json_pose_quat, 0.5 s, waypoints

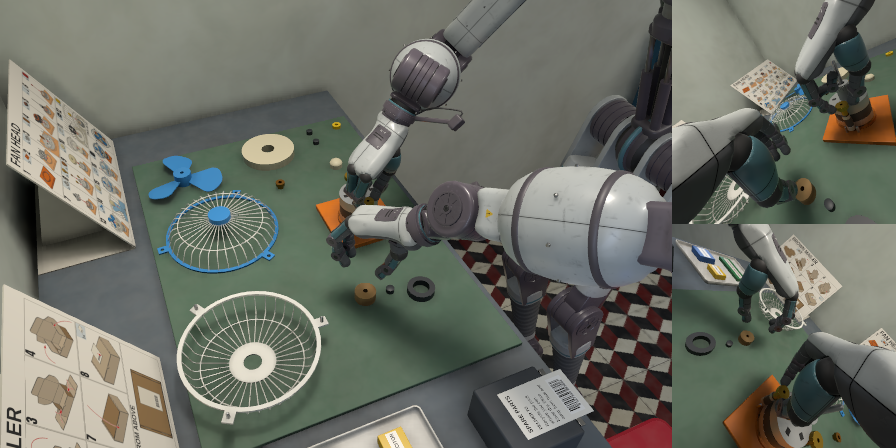R 554 -74 109, 5 -12 -99, 95 32 0, 9, tips 18 37 153, 23 79 154, 8 54 89. L 632 72 103, 14 -15 -98, -65 73 -21, 44, tips 21 -26 153, 34 -90 154, 9 -90 154. Base. Camera 943 701 844, -28 -68 -68, -92 40 -2
{"right": {"position": [0.554, -0.074, 0.109], "rotation": [0.055, 0.580, 0.812, -0.037], "gripper": 0.009, "thumb": [0.018, 0.037, 0.153], "index": [0.023, 0.079, 0.154], "middle": [0.008, 0.054, 0.089]}, "left": {"position": [0.632, 0.072, 0.103], "rotation": [0.039, -0.355, 0.929, -0.098], "gripper": 0.044, "thumb": [0.021, -0.026, 0.153], "index": [0.034, -0.090, 0.154], "middle": [0.009, -0.090, 0.154]}, "base": [0.000, 0.000, 0.000]}

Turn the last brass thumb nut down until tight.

{"right": {"position": [0.555, -0.074, 0.110], "rotation": [0.046, 0.517, 0.854, -0.030], "gripper": 0.000, "thumb": [0.024, 0.059, 0.146], "index": [0.027, 0.060, 0.148]}}
